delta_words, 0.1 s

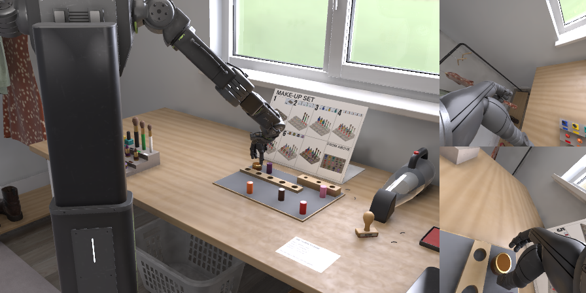R 147 699 1669, 0 100 0, -33 0 94, 51, tips 13 8 105, 20 71 106, 6 71 106, -8 34 55, -18 33 50. L -489 160 1830, 0 100 0, 13 0 -99, 81, tips 13 10 103, 18 -89 104, 3 -90 105, -11 -90 102, -24 -88 86. Base. Camera 1511, 0 36 93, 100 0 0

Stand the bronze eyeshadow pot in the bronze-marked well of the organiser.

R left 1 down 21 tipaway 0t500500500i500500500m500500500r500500500l500500500 L right 0 tipaway 0 B500500500
